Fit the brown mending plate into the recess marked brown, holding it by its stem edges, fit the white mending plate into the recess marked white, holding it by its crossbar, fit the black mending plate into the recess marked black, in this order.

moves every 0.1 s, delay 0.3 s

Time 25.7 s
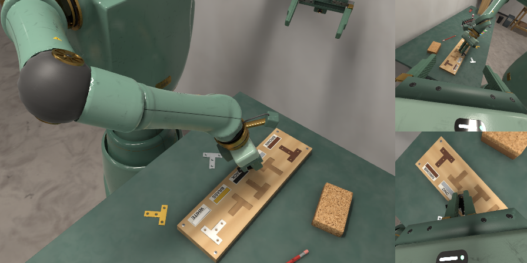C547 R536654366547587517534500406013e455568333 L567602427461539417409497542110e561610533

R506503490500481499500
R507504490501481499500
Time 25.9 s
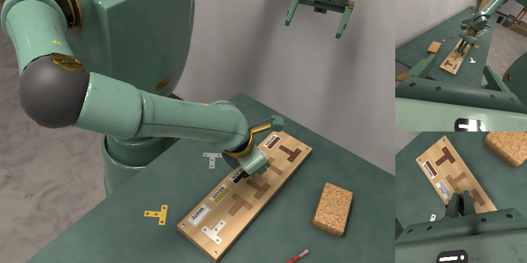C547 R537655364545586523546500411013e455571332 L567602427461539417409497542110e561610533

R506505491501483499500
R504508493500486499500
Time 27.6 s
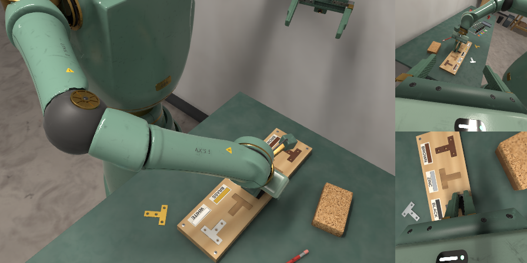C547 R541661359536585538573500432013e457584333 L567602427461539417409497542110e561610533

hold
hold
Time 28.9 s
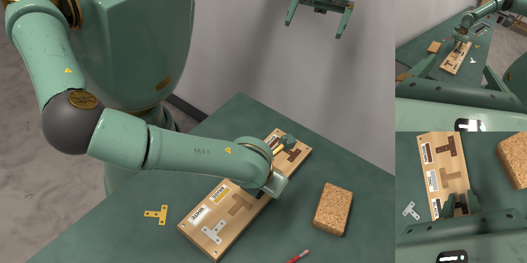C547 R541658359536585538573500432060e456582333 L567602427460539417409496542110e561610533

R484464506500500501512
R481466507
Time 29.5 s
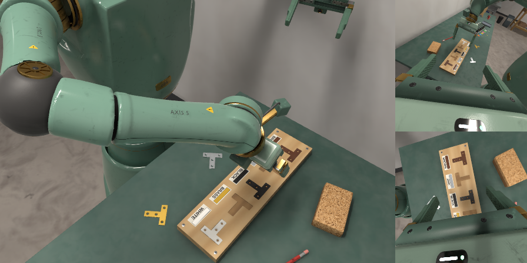C547 R532637362536585538573500432110e446567329 L567602427460539417409496542110e561610533

hold
hold
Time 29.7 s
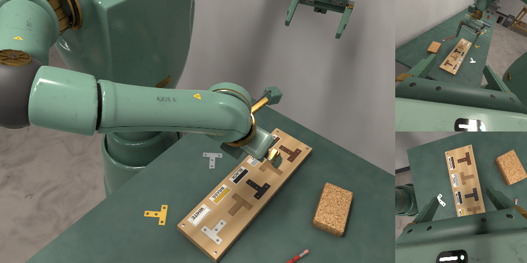C547 R528633364536585538573500432110e442564328 L567602427460539417409496542110e561610533

R500499500
hold
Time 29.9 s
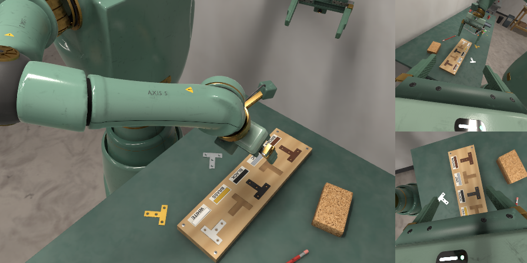C547 R527632364536585538573500432110e441564328 L567602427461539417409497542110e561610533

hold
hold
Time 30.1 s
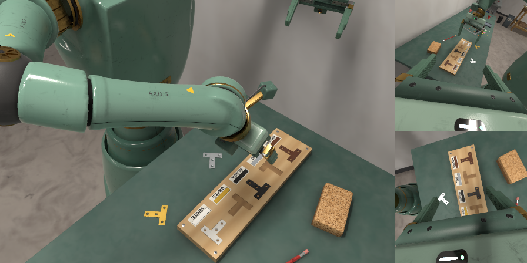C547 R527632364535585539573501432110e441564328 L567602427461539417409497542110e561610533

hold
hold
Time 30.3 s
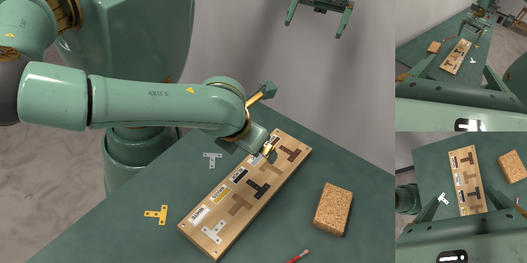C547 R527632364535585539573501432110e441564328 L567602427461539417409497542110e561610533

hold
hold
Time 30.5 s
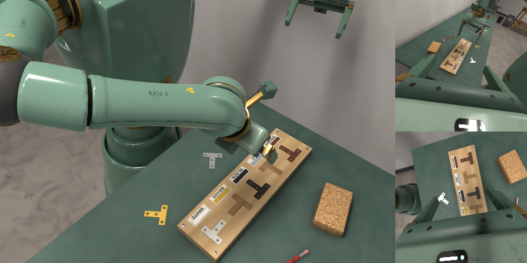C547 R527632364535585539573501432110e441564328 L567602427461539417409497542110e561610533

hold
hold
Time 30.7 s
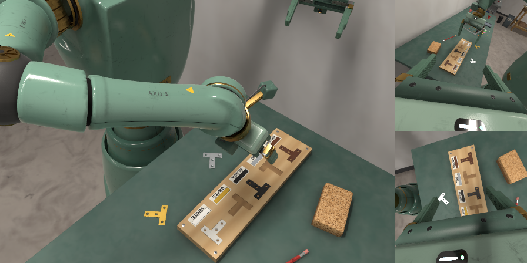C547 R527632364535585539573501432110e441564328 L567602427461539417409497542110e561610533

hold
hold
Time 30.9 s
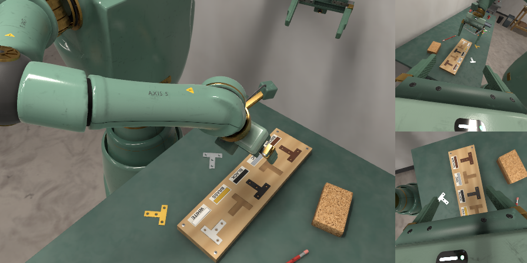C547 R527632364535585539573501432110e441564328 L567602427461539417409497542110e561610533

done
